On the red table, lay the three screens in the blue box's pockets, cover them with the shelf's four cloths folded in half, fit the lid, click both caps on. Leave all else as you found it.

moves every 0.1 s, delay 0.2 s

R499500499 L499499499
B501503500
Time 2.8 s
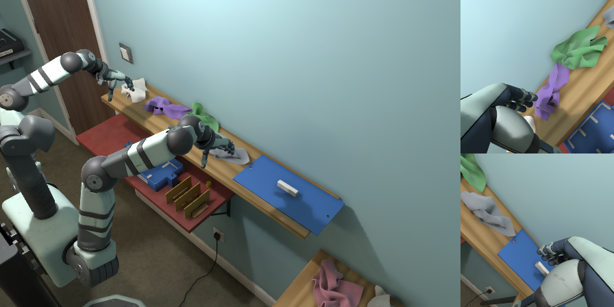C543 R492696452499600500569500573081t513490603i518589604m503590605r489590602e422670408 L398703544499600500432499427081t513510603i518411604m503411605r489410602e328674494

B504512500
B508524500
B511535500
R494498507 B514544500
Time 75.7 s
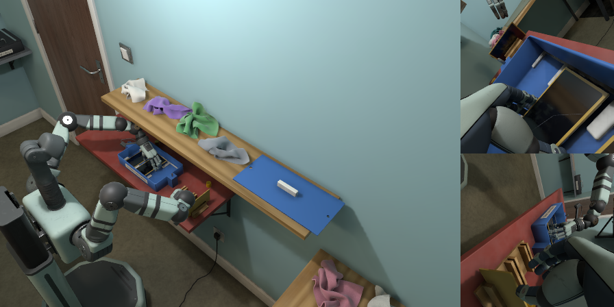C543 R456802492528590533425500566026t513520605i518559606m504559605r489559602e409733443 L405827572502600495426504567068t512500604i517418606m503420606r490420602e321761573

hold
Lt500499500i500499500m500498500r500499500
Lt500501500m500497500r500497500
Lt500502500
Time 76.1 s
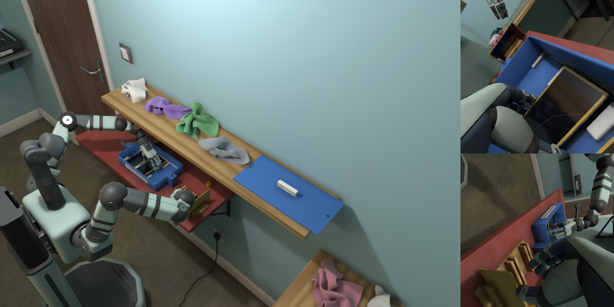C543 R456802492528590533425500566026t513520605i518559606m504559605r489559602e409733443 L405827572502600495426504567071t512502605i517416606m503419606r490418602e321761573

hold
Lt500504500i500498500m500498500r500499500
Li500496499r500499500
Lt501502500i500497499
hold
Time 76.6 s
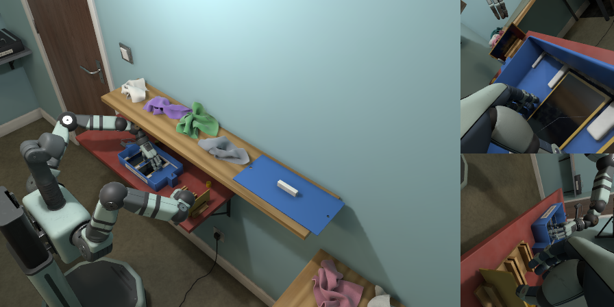C543 R456802492528590533425500566026t513520605i518559606m504559605r489559602e409733443 L405827572502600495426504567076t512504605i517416606m503416606r490416602e321761573

Li500501500
hold
Li500502501
Lr500499500
Lt500501500i501500500m500499500r500498500
Lt500504499i500496499m500496500r500495500
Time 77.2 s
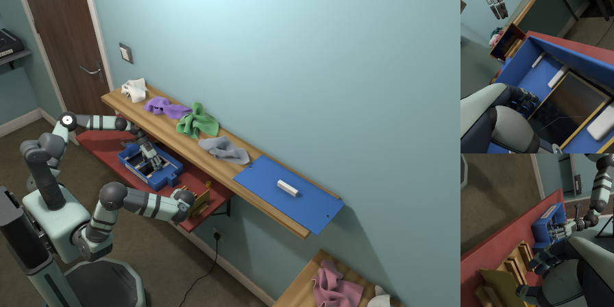C543 R456802492528590533425500566026t513520605i518559606m504559605r489559602e409733443 L405827572502600495426504567079t513506605i517414605m503415606r490415602e321761573

R499500500 L499498500t500504499
R500501500 L499496500
R500502501 L499493500
R501503502 L499490499499500499500
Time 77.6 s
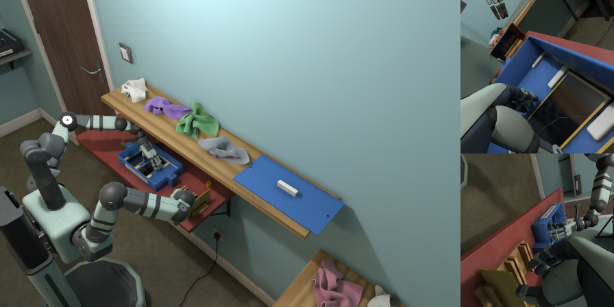C543 R456802492528590533425500566026t513520605i518559606m504559605r489559602e409733443 L405826572502600495426504567081t513509604i518412604m503412606r490410602e321761573

R501505502 L499486498498500497500
R502506502 L499483497497500495500
R501506502500501499500 L499482496495500493500
R501506502 L499482494492499490500
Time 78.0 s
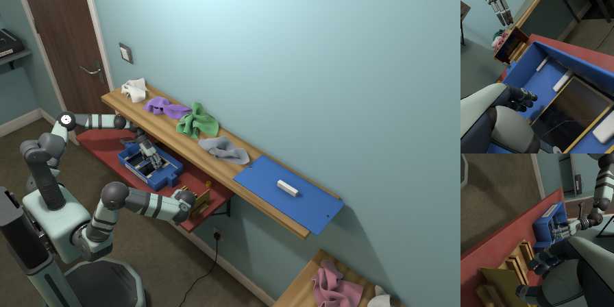C543 R457804493528590533425500566026t513520605i518559606m504559605r489559602e410734444 L405822571504600494426507567081t513510603i518411604m503411606r490410602e319760573

R501506502 L499483492491499489500
R501506503 L499482490490499488500
R502506502 L500481488490500488500
R502507502 L500480486490500488500
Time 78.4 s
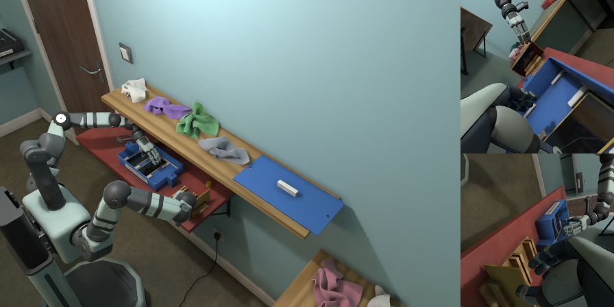C543 R458807494529590532425500566026t513520605i518559606m504559605r489559602e411734446 L406815569517597484427523565081t513510603i518411604m503411606r490410602e312762576

R501507502 L500479485490500488500
R501507502 L499478484490500489500
R501507502 L499477483490500489500
R501506502 L500476483491500490500
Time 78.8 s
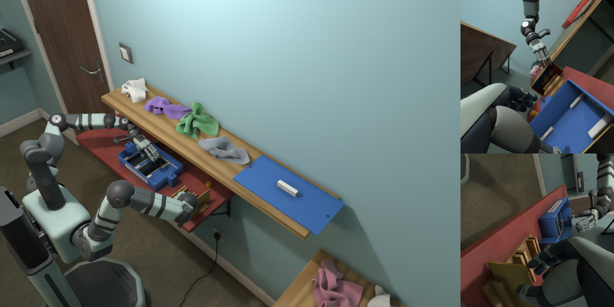C543 R459810495529590533425500566026t513520605i518559606m504559605r489559602e413736448 L407806563534589470433545559081t513510603i518411604m503411606r490410602e305768580

R501506501 L502475483493500492500
R501506501 L503476483494500494500
R501505501 L502477483495500495500
R501503501 L502480486496500496500
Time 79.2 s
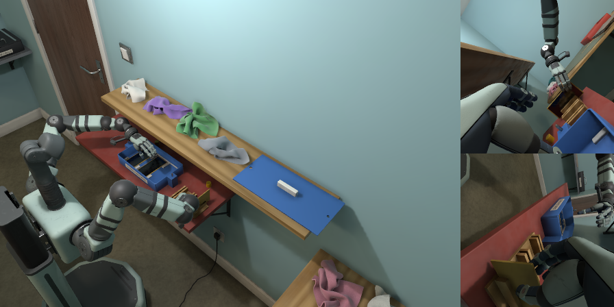C543 R460813496529590533425500566026t513520605i518559606m504559605r489559602e415737449 L408795555547579459441562552081t513510603i518411604m503411606r490410602e302772582

R500502500 L501484489497500496500
R499502500 L500490493
L500495497
L500497498
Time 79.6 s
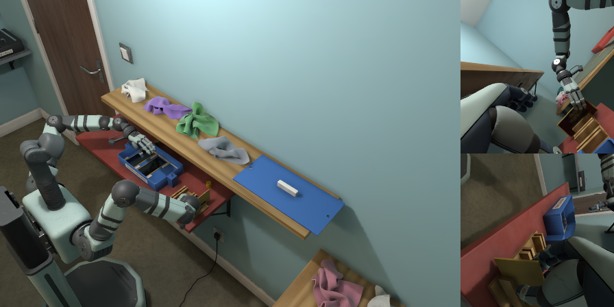C543 R460815497529590533425500566026t513520605i518559606m504559605r489559602e416738450 L410787549552573455445569548081t513510603i518411604m503411606r490410602e302771582

hold
hold
R500499499t500502500i500498500m500499500
R500499499500499500500t500506500i500494500m500496500r500497500 L499500500
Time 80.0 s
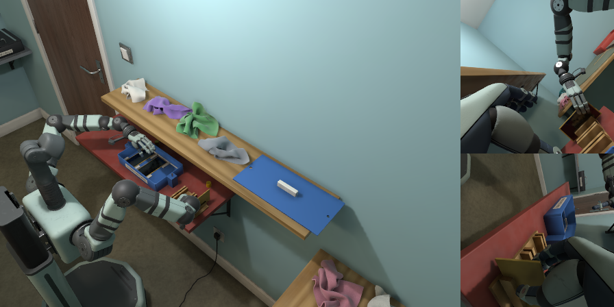C543 R460816497529590532425500567026t513520605i518559606m504559605r489559602e416738450 L410785548552572455446569548081t513510603i518411604m503411606r490410602e302771582

Rt500506500i500493500m500495500r500496500
Rt500506500i500493500m500495500r500496500
Rt500505500i500493500m500495500r500496500
Rt500505500i500493500m500495500r500496500
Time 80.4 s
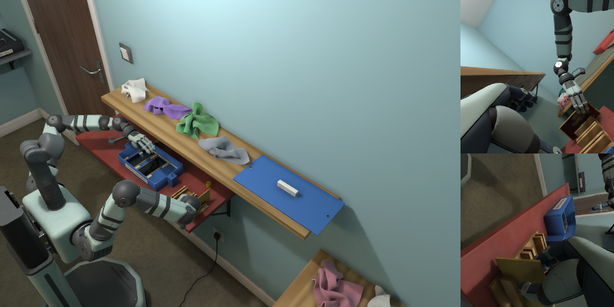C543 R460816497529590533425500566016t513525605i518553606m504555605r489556602e416738450 L410785548552572455446569548081t513510603i518411604m503411606r490410602e302771582

Rt500505500i500493500m500495500r500496500
Rt500506500i500494499m500495500r500496500
Rt499506500m500495500r500496500
Rt500501499m500495500r500496500
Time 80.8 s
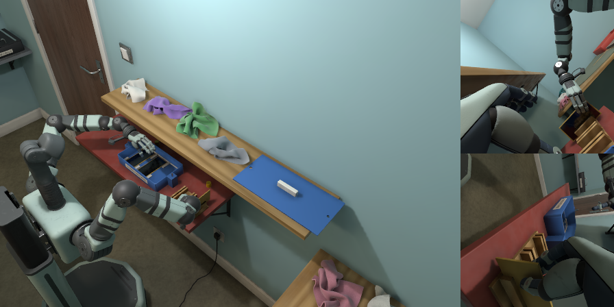C543 R460816497529590533425500566004t513530605i518546606m504549605r489552602e417738450 L410785548552572455446569548081t513510603i518411604m503411606r490410602e302771582

Rt500502499r500495500
R500500500t501511496i499492497m500499499r500493500
Rt502520493i498488496m500498498r500491500
Rt502525490i498485494m500496497
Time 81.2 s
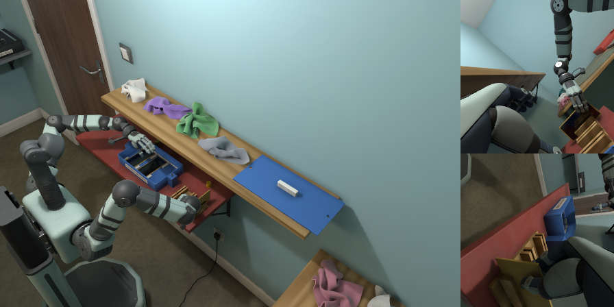C543 R460816497529590533425500566001t513531605i518545606m504545606r489546602e416738450 L410785548552572455446569548081t513510603i518411604m503411606r490410602e302771582

Rr501496498
Rr502494497
hold
Rr501495498
hold
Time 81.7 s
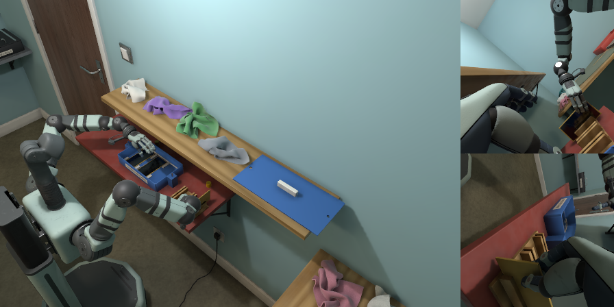C543 R461816497529590533425500566000t513533605i519544606m503544605r489543603e417738450 L410785548552572455446569548081t513510603i518411604m503411606r490410602e302771582

R499499499
R499498499
R499496499
R499493499
R499490500
R499487500
R497484501501500501500
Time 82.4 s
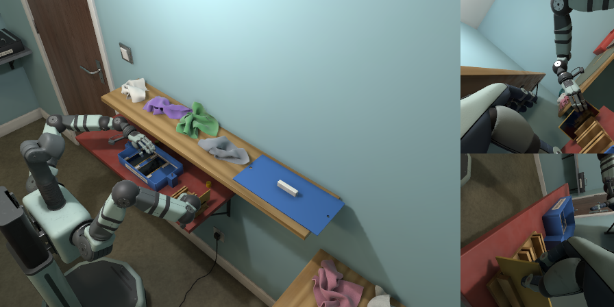C543 R460814497529590533425500566000t513533605i519544606m503544605r489543603e416738449 L410785548552572455446569548081t513510603i518411604m503411606r490410602e302771582

R494483502502500502500
R490482505504500504500i497485493r501494497
R486481507505500505500
R482482509506500506500
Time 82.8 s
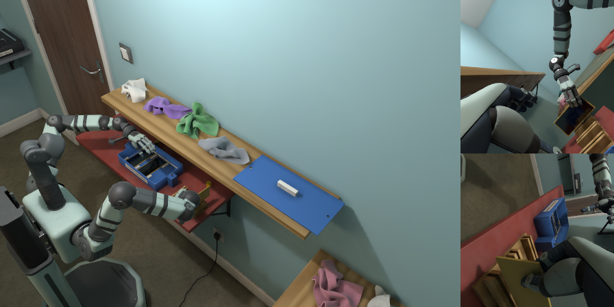C543 R459807498527590534425497566000t513533605i519544606m503544604r489543603e414736447 L410785548552572455446569548081t513510603i518411604m503411606r490410602e302771582

R480483511507500507500m500498499 L499500499
R478485513509500508500 L500501498
R476488514510499508500 L501502498
R475491516510499508500 L501502498
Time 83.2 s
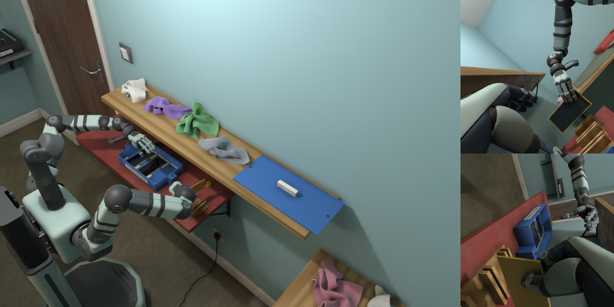C543 R451799503518589543426483565000t514533605i518545606m503544604r489542602e413735442 L410785548552572455446569548081t513510603i518411604m503411606r490410602e302771582

R473493517510499508500 L501502497
R471495518511498508500e504502492 L502503496499501499500
R472497518512498507500e507504490 L502504496e505507503
R472497518512498507500 L503504497500500500500
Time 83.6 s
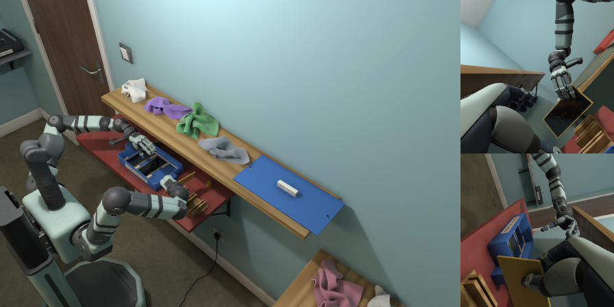C543 R439796510506583556428465560000t514533605i518545606m503544604r489541602e412735439 L411787547552572454446569548081t513510603i518411604m503411606r490410602e303771582

R471497519512498508500t500522490 L502504497
R471497519512498508500 L502504497
R472497518511498507500e513508501 L502504497
R473497517511498507500e516510497 L502503497
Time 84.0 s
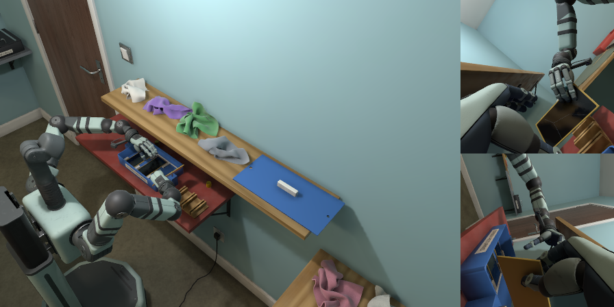C543 R427794519495571570432446550000t514533605i518545606m503544604r489541602e414736437 L412789546552572454446570548081t513510603i518411604m503411606r490410602e304773582

R475497515510499507500e516510502 L502502496
R481498512508499505500e513508507 L501502497
R486499509506499503500e512509503 L500502498
R491499505503499502500e510508498
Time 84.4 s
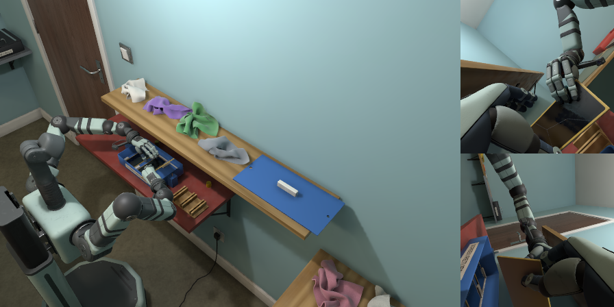C543 R415793527487559580437433539000t514533605i518545606m503544604r489541602e420739438 L414790545552572454446570548081t513510603i518411604m503411606r490410602e306773582

R496499501e507506496 L500499498
R498499500501500501500
Rt499522490i498483493m501499500r502495497
hold
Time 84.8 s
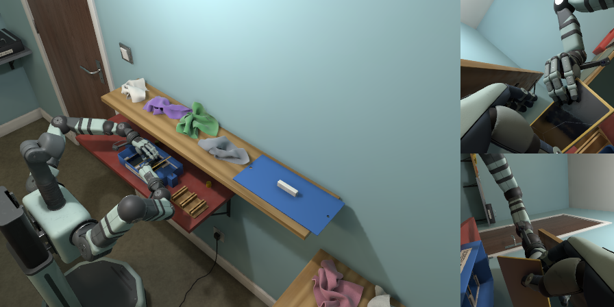C543 R412793529484555582439430536000t514533605i518545606m503544604r489541602e423742437 L414791544552572454446570548081t513510603i518411604m503411606r490410602e306773582

hold
Ri499482492m500498499r500497498
hold
R499499499500500499500
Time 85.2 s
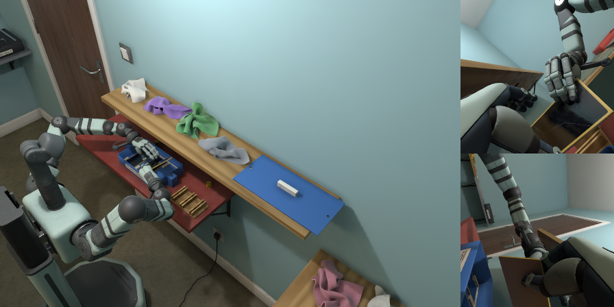C543 R412793529484555582439429536000t513534605i516545606m504545605r490541601e424742437 L414791544552572454446570548081t513510603i518411604m503411606r490410602e306773582

hold
hold
L500500499500501500500
L501501498
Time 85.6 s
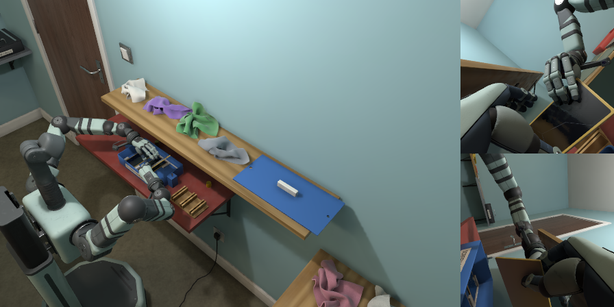C543 R412792529484555582439430536000t513533605i519544606m504544605r489542602e424742437 L414791544552572454446570548081t513510603i518411604m503411606r490410602e306773582

L504503497502503499500
L507505495504504498500
L508507494503504498500
L508508494502503499500
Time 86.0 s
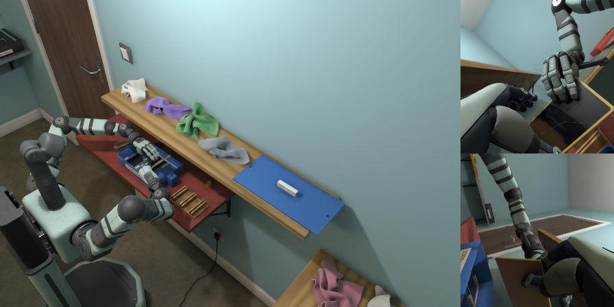C543 R412792529485555582439430536000t513533605i519544606m504544605r489542602e424742437 L415792544551572453449569551081t513510603i518411604m503411606r490410602e308773582

L507508494
L505506494501501500500
L502504496
L500502498
